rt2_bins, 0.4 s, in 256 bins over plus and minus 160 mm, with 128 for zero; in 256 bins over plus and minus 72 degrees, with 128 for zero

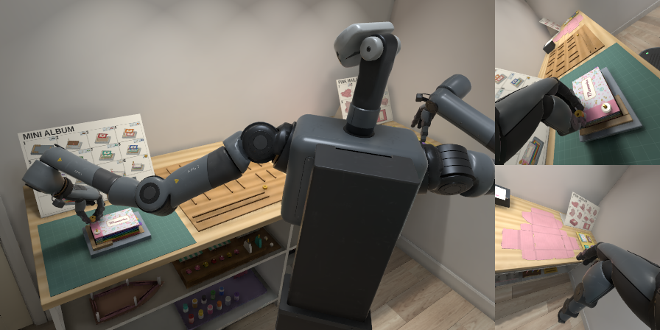R 538 -282 338, 0 0 -100, 100 0 0, 96, tips 17 -13 122, 29 106 123, 6 107 125, -18 107 121. L 47 737 84, 1 1 -100, -85 52 0, 11, tips 17 -32 124, 25 -60 125, 6 -60 124, -14 -43 56. Base. Camera -700 115 847, 84 15 -52, 21 -97 7

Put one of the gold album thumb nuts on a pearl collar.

0 128 128 128 128 128 128 0 128 128 128 128 128 128 128 128 128 128 128 128 127 128 129 128 127 85 255 127 128 128 128 129 128 128 127 129 128 128 128 128 128 128
